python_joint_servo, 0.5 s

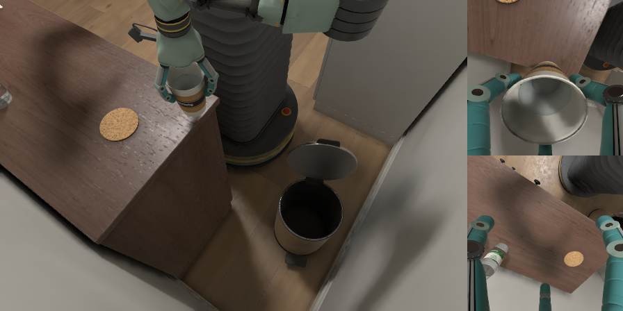R joints 116 45 -96 108 -109 118 114, 449 -218 1137, 0 0 -100, 0 100 0, 142, tips 0 -82 147, 71 41 147, -71 41 147. L joints 84 43 -81 114 124 -115 154, 464 191 980, 4 -1 -100, -70 -72 -2, 71, tips 0 44 147, 38 -22 147, -36 -21 146. Torso joints 395. Camera 750 545 1480, -35 -31 -88, -56 82 -6
right.servo_j([2.017, 0.778, -1.680, 1.887, -1.897, 2.051, 1.991])
right.gripper.move(0.142)
right.move_thumb(0.000, -0.082, 0.147)
right.move_index(0.071, 0.041, 0.147)
right.move_middle(-0.071, 0.041, 0.147)
left.servo_j([1.459, 0.753, -1.419, 1.985, 2.156, -2.013, 2.686])
left.gripper.move(0.071)
left.move_thumb(0.000, 0.044, 0.147)
left.move_index(0.038, -0.022, 0.147)
left.move_middle(-0.036, -0.021, 0.146)
torso.move(0.395)

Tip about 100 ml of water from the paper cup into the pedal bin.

right.servo_j([2.012, 0.779, -1.680, 1.890, -1.900, 2.046, 1.995])
left.servo_j([1.267, 0.961, -1.247, 1.887, 2.099, -2.030, 1.942])
left.gripper.move(0.056)
left.move_thumb(0.000, 0.040, 0.146)
left.move_index(0.032, -0.018, 0.146)
left.move_middle(-0.029, -0.017, 0.145)
torso.move(0.397)
